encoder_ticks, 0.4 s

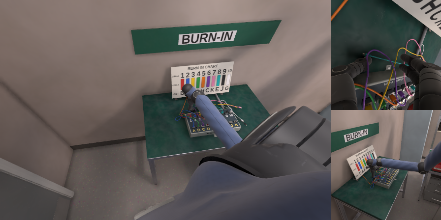R joints 2 29 10 89 -14 -100 108, 603 -725 47, -15 -49 -86, -25 -82 51, 75, tips 0 -49 176, 15 48 178, -15 48 178. Torso joints 942. Base. Head -35 50. Camera 117 -53 953, 52 -36 -77, -57 -82 0
2075,2382,2158,3065,1889,912,3274,75,0,-49,176,15,48,178,-15,48,178,942,0,0,2048,1651,2618

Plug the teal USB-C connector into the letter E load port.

2094,2395,2151,3035,1894,950,3273,75,0,-50,177,15,48,178,-15,48,178,942,0,0,2048,1652,2617
